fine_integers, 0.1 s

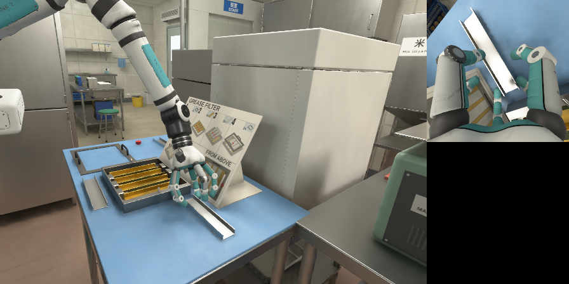R 542 -345 35, 1 -50 -87, -2 87 -50, 81, tips 0 -49 146, 46 -15 147, 29 39 147, -29 39 146, -46 -15 147. Base. Camera 221 -859 408, 56 77 -32, 82 -58 4
54235,-34543,3483,-279,30345,-8087,8133,0,-4870,14631,4644,-1532,14651,2853,3929,14655,-2902,3916,14631,-4594,-1480,14662,0,0,0

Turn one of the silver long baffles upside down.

54262,-34329,3426,-279,30341,-8103,7355,0,-4472,14632,4199,-1350,14650,2553,3531,14655,-2603,3625,14631,-4146,-1383,14662,-16,-16,2
